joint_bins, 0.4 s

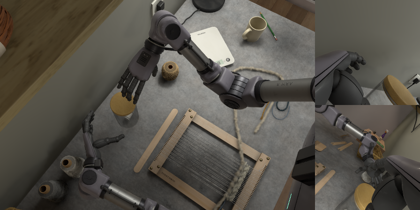R joints 33 2 99 56 -110 -54, 541 -127 235, 4 22 -97, 11 97 22, 96, tips 15 -21 118, 27 114 120, 5 115 120, -17 115 116, -41 110 97. L joints 28 -1 66 74 -64 2, 614 27 142, -17 -95 -26, -98 17 0, 96, tips 15 23 117, 27 -118 116, 5 -119 118, -17 -119 114, -42 -110 97. Torso joints 540. Base. Camera 328 185 1009, 17 -33 -93, -89 -45 0

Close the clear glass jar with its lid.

done
